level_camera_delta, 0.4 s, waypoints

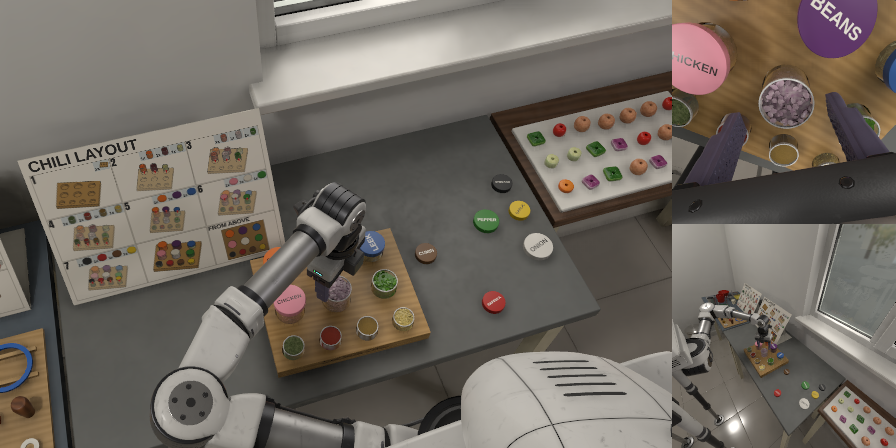R 26 1054 562, 0 100 0, 55 0 84, 70. Base. Camera 1165, 2 84 54, 100 -3 0

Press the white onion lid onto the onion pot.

R646514547500500500500 B500500500
